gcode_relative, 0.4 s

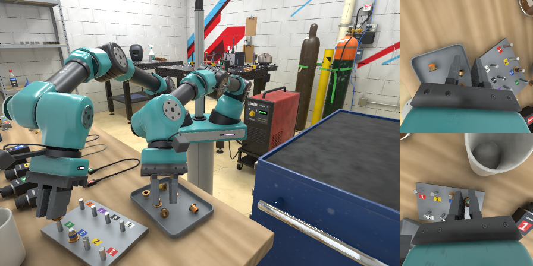R 864 -442 950, 44 -19 -88, -40 -92 0, 13. L 861 -227 945, 62 -4 -78, 10 -99 13, 25. Camera 1264 -222 1250, -92 16 -37, 17 99 0

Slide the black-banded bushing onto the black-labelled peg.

T1 G91 G1 X0.1 Y-0.4 Z-5.0 A0.5 B-0.1 C0.0 S0.0
T2 G91 G1 X-7.2 Y4.1 Z-14.2 A0.1 B0.5 C0.0 S25.3
